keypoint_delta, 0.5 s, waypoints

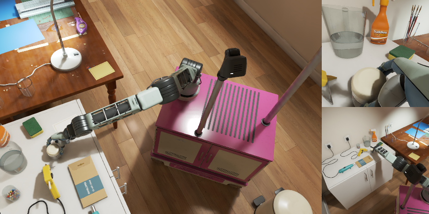R -410 1264 548, -23 84 -48, -90 1 44, 55, tips 13 6 105, 20 74 106, 5 72 105, -8 34 49, -18 34 45. Camera 1296, 7 84 54, 100 -8 0

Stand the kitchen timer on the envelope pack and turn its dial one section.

R508480499486501508513500495t501524497i499489500m500488498r499502498l500500499
